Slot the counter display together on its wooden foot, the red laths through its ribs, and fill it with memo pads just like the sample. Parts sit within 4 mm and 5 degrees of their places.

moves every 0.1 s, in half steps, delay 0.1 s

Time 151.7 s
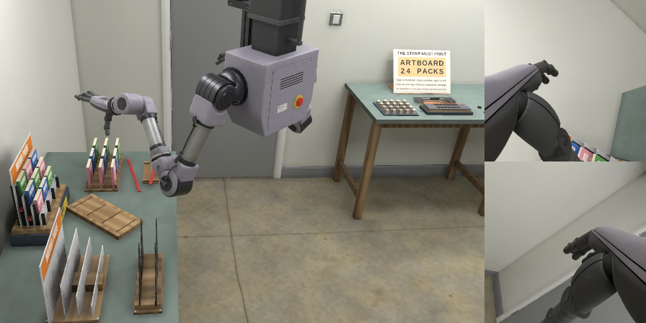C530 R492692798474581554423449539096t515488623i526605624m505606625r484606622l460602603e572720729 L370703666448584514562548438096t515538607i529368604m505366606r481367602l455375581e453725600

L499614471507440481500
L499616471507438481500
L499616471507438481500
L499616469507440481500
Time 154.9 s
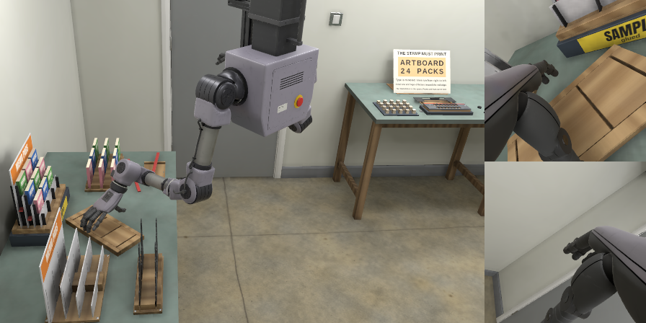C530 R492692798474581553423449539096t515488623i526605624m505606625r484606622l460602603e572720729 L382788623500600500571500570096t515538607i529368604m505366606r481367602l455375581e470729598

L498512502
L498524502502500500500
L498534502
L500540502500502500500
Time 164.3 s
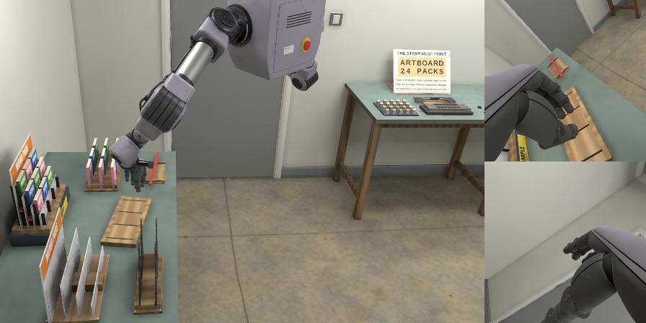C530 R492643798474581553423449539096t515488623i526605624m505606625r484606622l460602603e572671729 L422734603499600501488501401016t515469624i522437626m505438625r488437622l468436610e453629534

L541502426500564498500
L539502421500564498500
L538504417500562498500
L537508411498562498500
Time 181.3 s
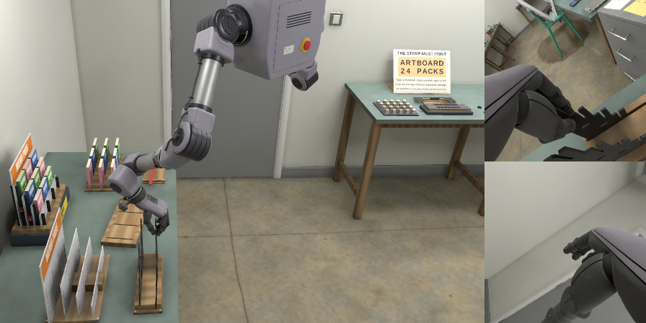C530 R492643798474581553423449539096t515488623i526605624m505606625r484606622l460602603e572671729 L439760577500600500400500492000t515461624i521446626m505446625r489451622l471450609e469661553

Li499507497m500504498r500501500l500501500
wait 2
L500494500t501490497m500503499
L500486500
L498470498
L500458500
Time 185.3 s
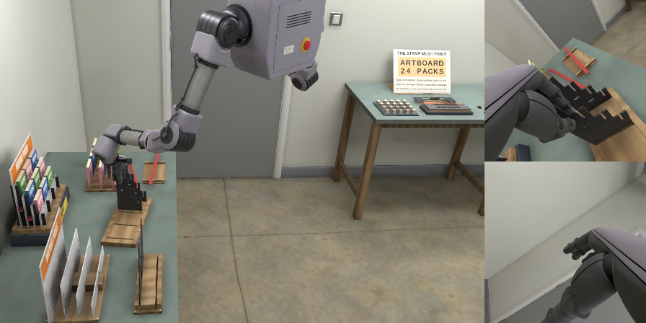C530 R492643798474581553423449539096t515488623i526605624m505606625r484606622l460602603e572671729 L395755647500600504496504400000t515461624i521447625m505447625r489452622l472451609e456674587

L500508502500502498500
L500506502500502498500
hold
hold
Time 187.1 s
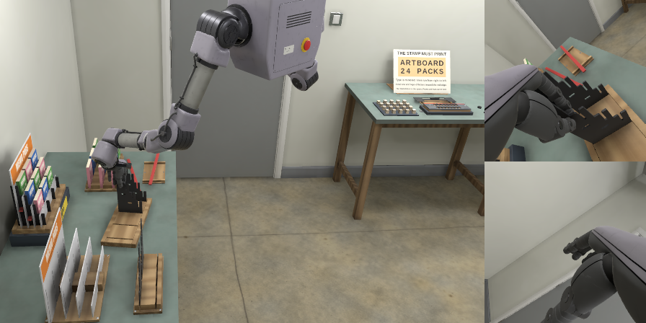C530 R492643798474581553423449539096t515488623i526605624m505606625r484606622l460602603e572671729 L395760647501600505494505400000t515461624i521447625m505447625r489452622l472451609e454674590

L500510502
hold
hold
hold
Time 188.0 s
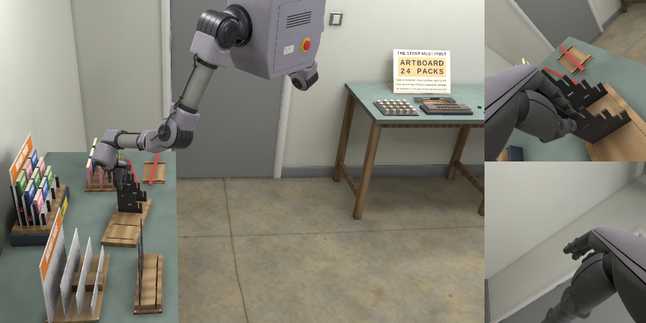C530 R492643798474581553423449539096t515488623i526605624m505606625r484606622l460602603e572671729 L395761647501600505493505400002t515463625i521446625m505446625r489452622l471451609e453674592

L500496500t500501500i500498500r500498500l500498500
Lt500505500i500495500m500495500r500495500l499495500
Lt500507500i501493500m500493500r499492500l498490500
Lt500505500r499489500l498492500
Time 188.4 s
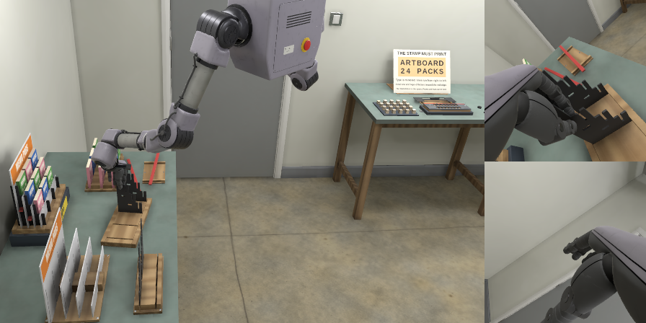C530 R492643798474581553423449539096t515488623i526605624m505606625r484606622l460602603e572671729 L395760647501600505493505400008t515465624i521443625m505442625r489448622l471447609e454674592

Lr499491500l499494500
Ll499495500
hold
hold
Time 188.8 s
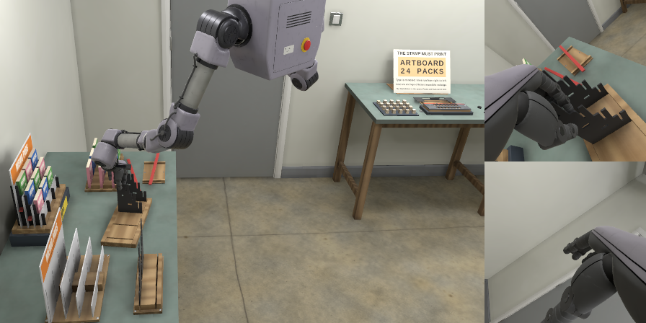C530 R492643798474580554423449539096t515488623i526605624m505606625r484606622l460602603e572671729 L395760647501600505493505400016t515469624i522438625m505438625r488438622l469438609e454674592

L500496500
L500490500
L500482500
L500476500
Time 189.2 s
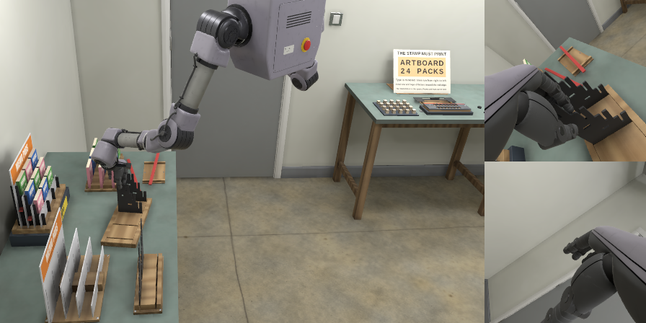C530 R492643798474581553423449539096t515488623i526605624m505606625r484606622l460602603e572671729 L395759647501600505493505400016t515469624i522438625m505438625r488438622l468436609e454674591

L500474500
L500474500
L500474500
L500472500
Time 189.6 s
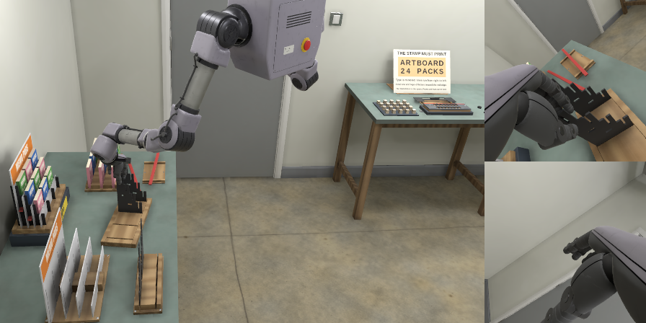C530 R492643798474581553423449539096t515488623i526605624m505606625r484606622l460602603e572671729 L395753647501600504493505400016t515469624i522438625m505438625r488437622l468436609e455674587

L500472500
L500474498
L501476496500502500500
L501476492500506500500
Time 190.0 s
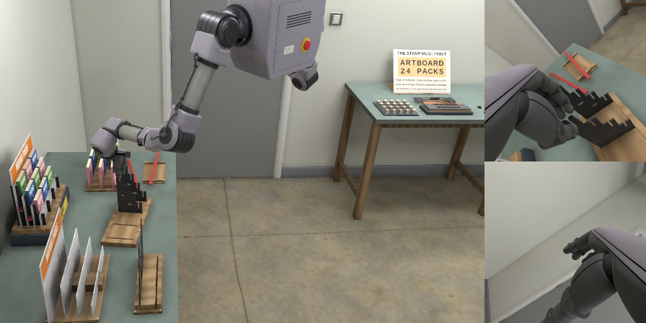C530 R492643798474581553423449539096t515488623i526605624m505606625r484606622l460602603e572671729 L395747647500600504493504400016t515469624i522438625m505438625r488437622l468436609e455673583

L500480486500508500500
L501482482500510500500
L505484481502510500500
L504484478502512500500
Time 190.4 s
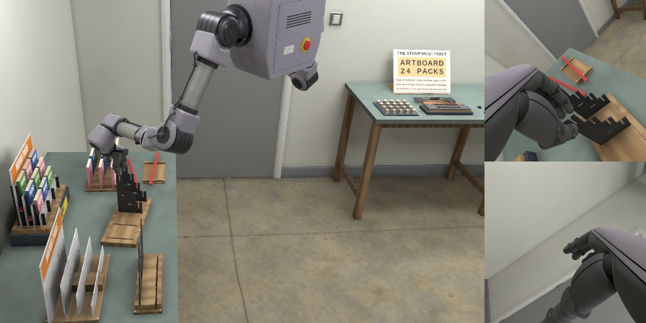C530 R492643798474581553423449539096t515488623i526605624m505606625r484606622l460602603e572671729 L395743644500600504487504401016t515469624i522438625m505438625r488437622l468436609e454671579

L506486477500512498500
L506486477500510500500
L509486473500512500500
L512486463500516500500
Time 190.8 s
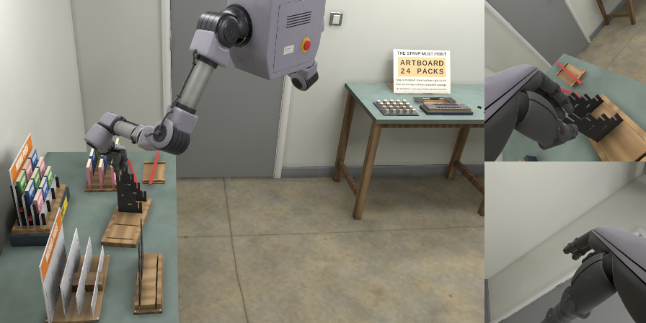C530 R492643798474581553423449539096t515488623i526605624m505606625r484606622l460602603e572671729 L396740639500600505478505402016t515469624i522438625m505438625r488437622l468436609e453668573

L521482445500522500500
L533480422498530500500
L543480402498538500500
L546484392500540498500
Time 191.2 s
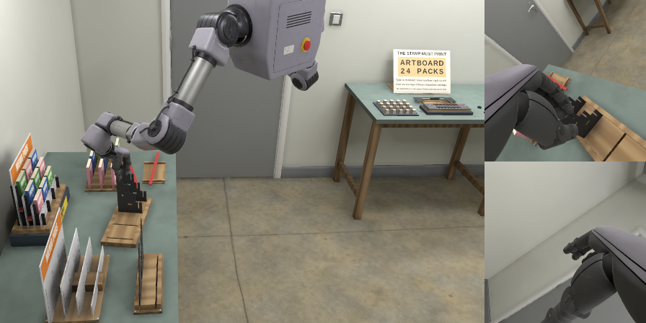C530 R492643798474581553423449539096t515488623i526605624m505606625r484606622l460602603e572671729 L402736625501600504460504409016t515469624i522438625m505438625r488437622l468436609e451660561

L550490385500542498500
L552494383498542500500
L552500381498542500500
L548506384500542500500
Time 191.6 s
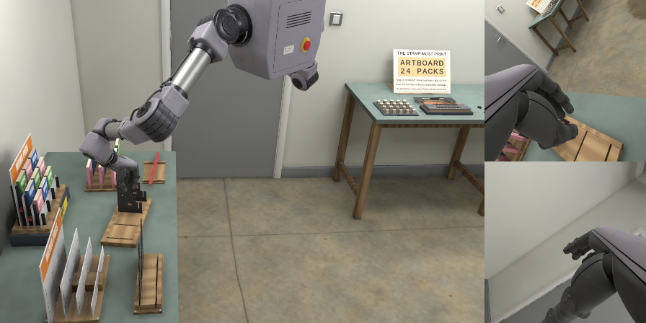C530 R492643798474581553423449539096t515488623i526605624m505606625r484606622l460602603e572671729 L413734600501600503434503425016t515469624i522438625m505438625r488437622l468436609e447642545

L546510380498544500500
L544514382498544500500
L540520381498544500500
L537524376498546502500
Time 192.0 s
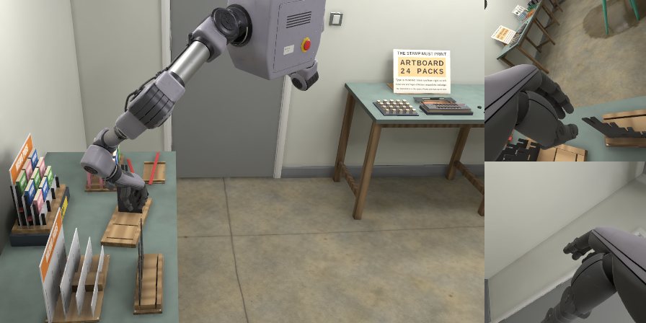C530 R492643798474581553423449539096t515488623i526605624m505606625r484606622l460602603e572671729 L423736575502600502413502451016t515469624i522438625m505438625r488437622l468436609e444629538

L530526381498548502500
L525528389498546502500
L516524414498536502500
L508518440498526502500
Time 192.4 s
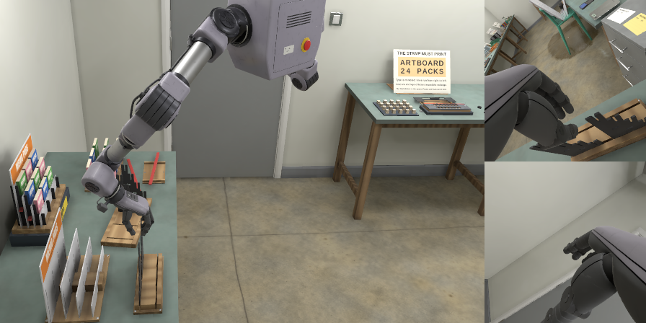C530 R492643798474581553423449539096t515488623i526605624m505606625r484606622l460602603e572671729 L429742550501600501402501482016t515469624i522438625m505438625r488437622l468436609e449629536

L503510470498514502500
L502504490
L500502498
hold
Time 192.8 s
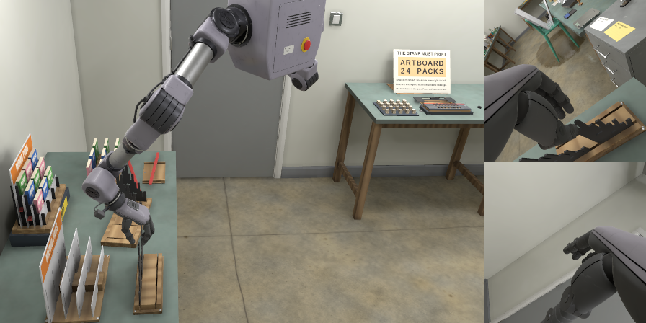C530 R492643798474580553423449539096t515488623i526605624m505606625r484606622l460602603e572671729 L430743544500600501400500491016t515469624i522438625m505438625r488437622l468436609e451631536

L500502500
L498514500
L500528500
L502542500
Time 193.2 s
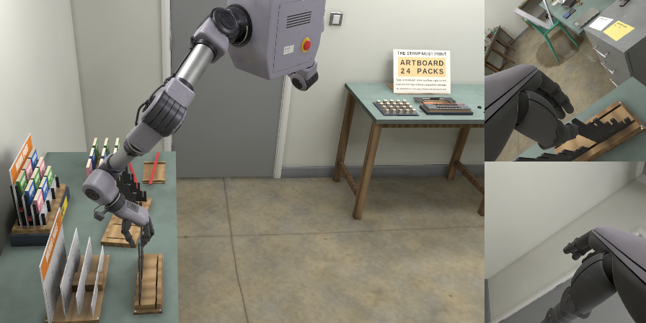C530 R492643798474580553423449539096t515488623i526605624m505606625r484606622l460602603e572671729 L430746544500600500400500491016t515469624i522438625m505438625r488437622l468436609e453633537

L500552498
L500554500
L500548500
L500532500
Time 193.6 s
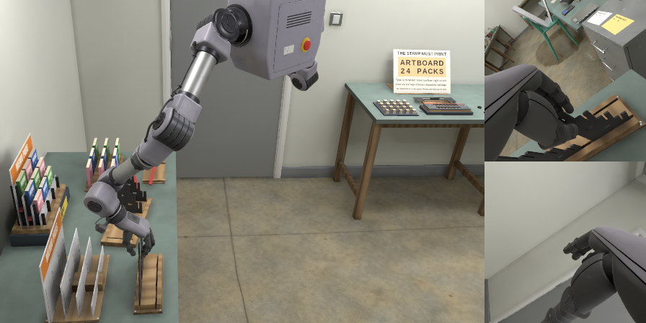C530 R492643798474580554423449539096t515488623i526605624m505606625r484606622l460602603e572671729 L430757544500600501400501491016t515469624i522438625m505438625r488437622l468436609e458647544

L500518500
L500508500
L502504500498500500500
hold
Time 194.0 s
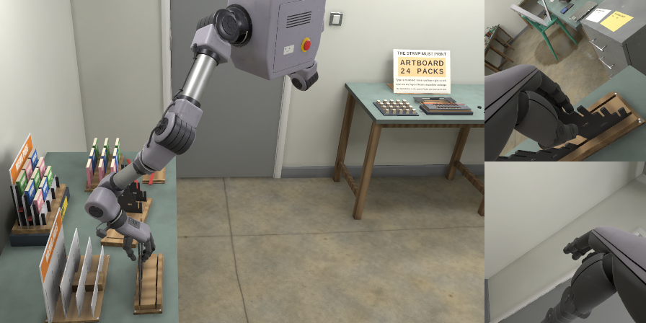C530 R492643798474580554423449539096t515488623i526605624m505606625r484606622l460602603e572671729 L430760544500600500400500491016t515469624i522438625m505438625r488437622l468436609e458653548

Lt500498500i500502500m500502500r500502500l500501500
Lt500495500i499505500m500505500r500506500l501505500
Li499505500m500505500
Lt500496500i499506500m500505500r501506500l501505500
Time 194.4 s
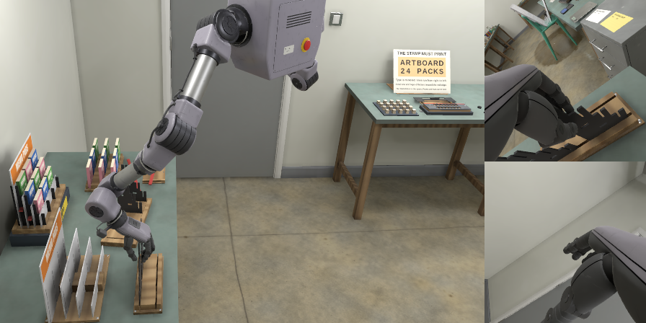C530 R492643798474581553423449539096t515488623i526605624m505606625r484606622l460602603e572671729 L430760544500600500400500491010t515466624i521441626m505441625r488441622l469439609e459653549

Lt500496500i499506500m500505500r501506500l501505500
Lt500496500i499506500m500505500r501506500l501505500
Lt500496500m500505500l501505500
Lt500498499m500501499r500503499l501505500
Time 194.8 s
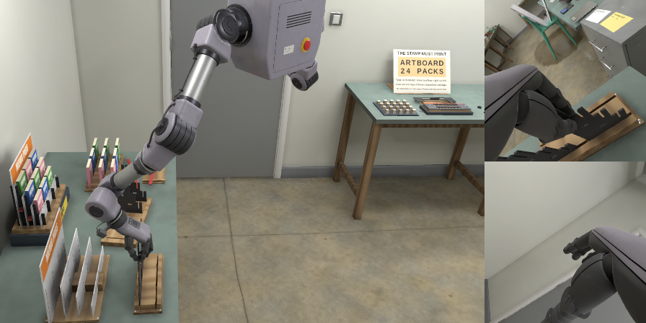C530 R492643798474581553423449539096t515488623i526605624m505606625r484606622l460602603e572671729 L430760544500600500400500491001t515463625i521447626m505447626r489448622l470445609e458653549

Lt500494498i500504498r500504500l501505500
Lt501489496i500506497m500501498l501504500
Lt501488496m500502499r500502500
Li499507497m500503499
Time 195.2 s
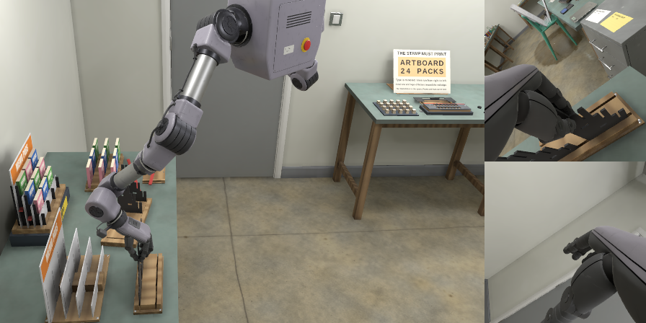C530 R492643798474581553423449539096t515488623i526605624m505606625r484606622l460602603e572671729 L430760544500600500400500491000t515461624i521447626m505447625r489452622l471451610e458653549

Li499508497
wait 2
L500494500
L498484500
L498468498
L498458500
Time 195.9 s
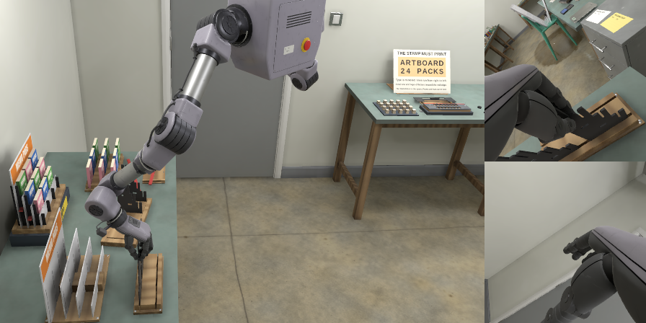C530 R492643798474581553423449539096t515488623i526605624m505606625r484606622l460602603e572671729 L430759544500600500400500491000t515461624i521447626m505447625r489453622l472451609e458651547

L500456500
L502462502
L502478500
L500492500
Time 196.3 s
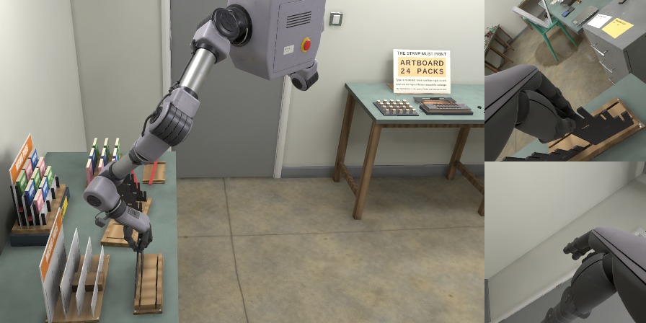C530 R492643798474581553423449539096t515488623i526605624m505606625r484606622l460602603e572671729 L430750544500600499400500491000t515461624i521448626m505447625r489453622l472451609e456641540

hold
hold
L488494512500494500500
L471486530500484500500
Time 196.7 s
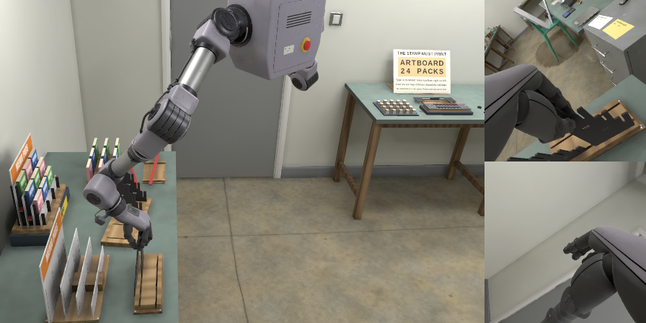C530 R492643798474581553423449539096t515488623i526605624m505606625r484606622l460602603e572671729 L430749544500600500400500491000t515461624i521448626m505447625r489453622l472451609e455639539

L451476553500472500500
L437472573502460498500
L433476586502454498500
L436482595502450498500
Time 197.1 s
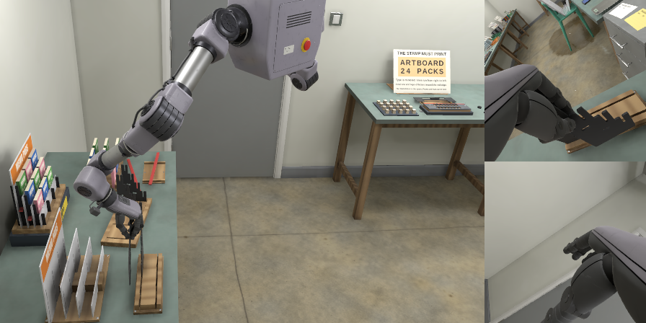C530 R492643798474580554423449539096t515488623i526605624m505606625r484606622l460602603e572671729 L420744555501600500404501471000t515461624i521448626m505447625r489453622l472451609e449638541

L442490604502446498500
L448498607504446499500
L455508610504444499500
L462514609502444498500t503490496
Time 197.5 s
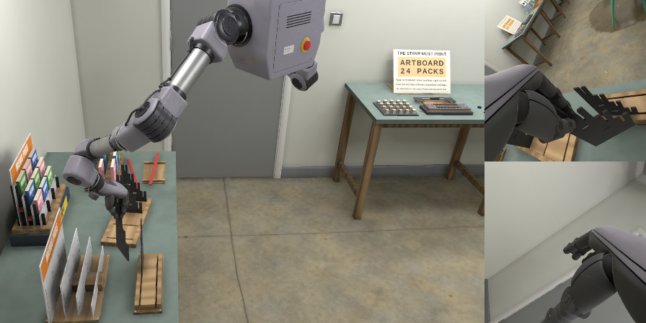C530 R492643798474580554423449539096t515488623i526605624m505606625r484606622l460602603e572671729 L407742577502600502423503437000t515461624i521448626m505447625r489453622l472451609e445643547

L467520612504444501500
L469522616504444501500
L473526615504444501500
L475528611504444501500
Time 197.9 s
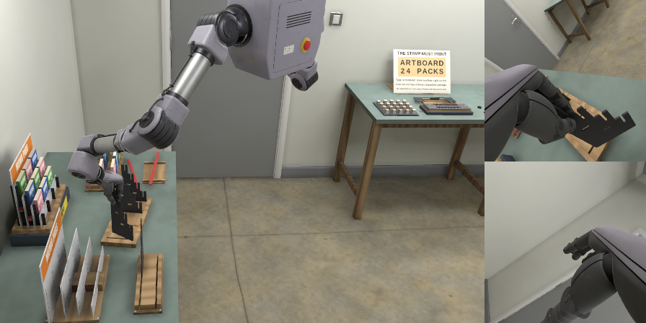C530 R492643798474580554423449539096t515488623i526605624m505606625r484606622l460602603e572671729 L400746601502600505455505411000t516461624i521448626m505447625r489453622l472451609e447653555

L481530600504450503500
L484530585502460502500
L491528557502472502500
L496522526502486502500
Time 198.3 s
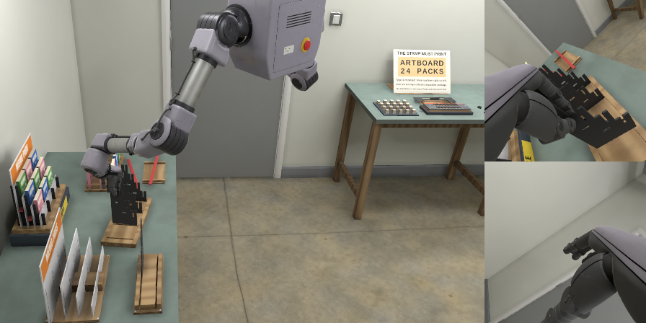C530 R492643798474580554423449539096t515488623i526605624m505606625r484606622l460602603e572671729 L395752623500600507491507401000t516461624i521448626m505447625r489453622l472451609e452664567

L499514504500496502500
hold
hold
hold
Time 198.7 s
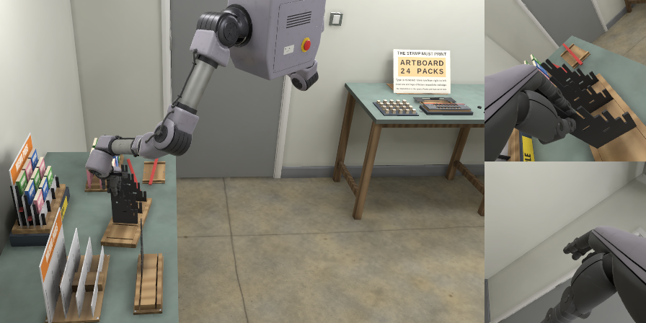C530 R492643798474580554423449539096t515488623i526605624m505606625r484606622l460602603e572671729 L394755627499600507497507400000t516461624i521448626m505447625r489453622l472451609e454667570

L500500500
Lt501490497m500504498
hold
hold
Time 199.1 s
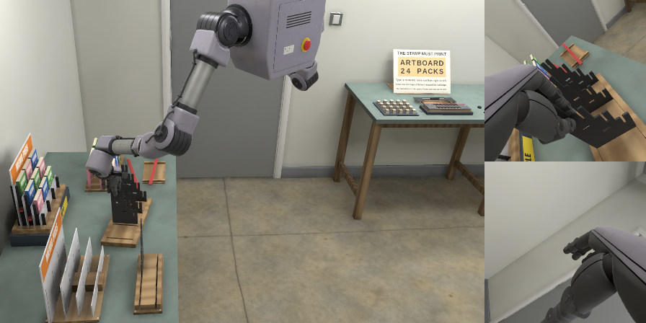C530 R492643798474581553423449539096t515488623i526605624m505606625r484606622l460602603e572671729 L394755627499600507497507400000t515461624i521448626m505447625r489453622l472451609e454667570

hold
L500504502
L499506504
L499506506
L501508504
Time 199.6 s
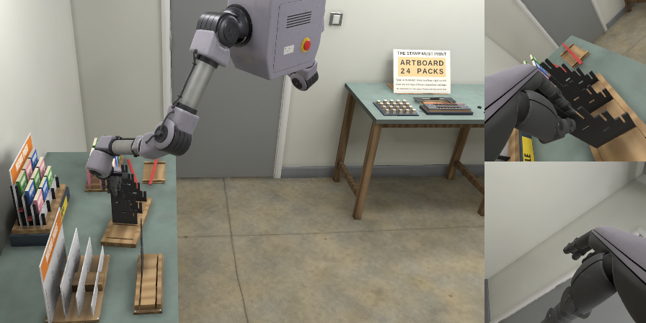C530 R492643798474580554423449539096t515488623i526605624m505606625r484606622l460602603e572671729 L394756627499600507497507400000t515461624i521448626m505447625r489453622l472451609e454667571

hold
hold
hold
L498504500
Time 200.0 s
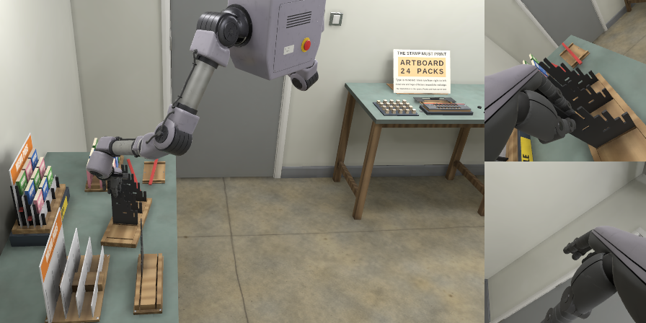C530 R492643798474581554423449539096t515488623i526605624m505606625r484606622l460602603e572671729 L394757628499600507497507400000t515461624i521448626m505447625r489453622l472451609e454668572

L498508500
L498510500
L500510500
L500506500
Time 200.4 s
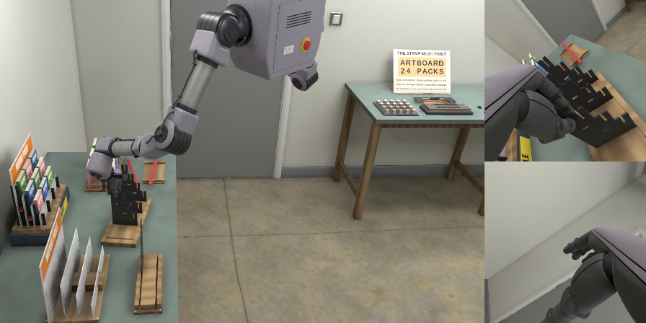C530 R492643798474580554423449539096t515488623i526605624m505606625r484606622l460602603e572671729 L394758628499600507497507400000t515461624i521448626m505447625r489453622l472451609e453669574

hold
hold
hold
L499506496502500500500
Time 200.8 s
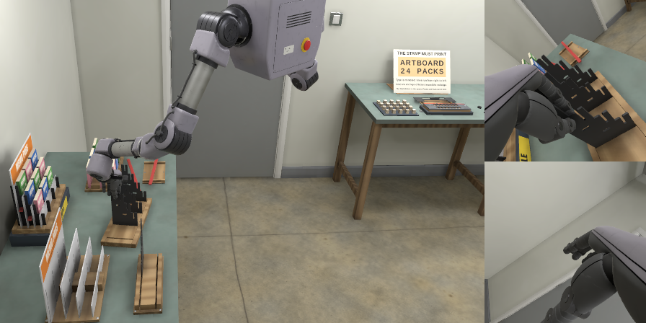C530 R492643798474581553423449539096t515488623i526605624m505606625r484606622l460602603e572671729 L394759628499600507497507400000t515461624i521448626m505447625r489453622l472451609e453669574

L499512494504500501500
L499512494504500501500
L499510496504502499500
L499508496
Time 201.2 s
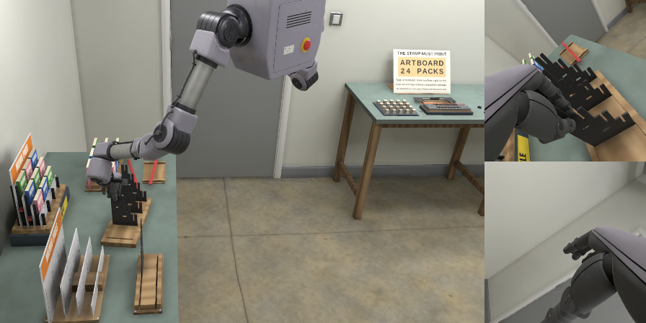C530 R492643798474581554423449539096t515488623i526605624m505606625r484606622l460602603e572671729 L394761627499600510496510401000t515461624i521448626m505447625r489453622l472451609e453669575

L500502498502500500500
hold
hold
Lt501493498i500506498m500503499
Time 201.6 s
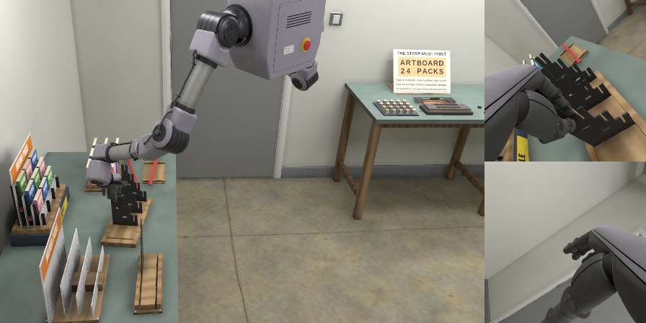C530 R492643798474581553423449539096t515488623i526605624m505606625r484606622l460602603e572671729 L394762626499599511496511401000t515461624i521448626m505447625r489453622l472451609e452669575

Lt500497499i500502499m500501499
L500498500t500501500i500499500m500499500
Lr500499500l500499500
L500498498t500501500i500499500m500499500r500498500l500498500
L500498498t500501500i500499500m500499500r500498500
L500498500t500503500i500497500m500497500r500496500l499496500
